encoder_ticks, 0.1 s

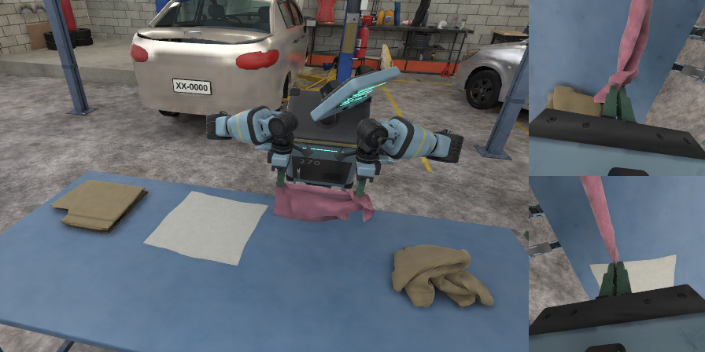R joints 146 28 -84 91 -70 105 -24, 511 -124 1019, -1 1 -100, 100 0 -1, 3. L joints 148 30 -86 92 112 -105 -24, 507 133 1020, -2 0 -100, -100 -1 2, 4. Torso joints 285. Base. Camera 1420 1 1588, -84 -17 -51, -21 98 2
3707,2370,1097,3083,1253,3246,1780,3,3730,2385,1067,3092,3322,859,1777,4,285,0,0,2048

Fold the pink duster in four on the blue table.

3709,2369,1095,3083,1251,3249,1780,0,3730,2390,1067,3095,3321,855,1775,5,285,0,0,2048
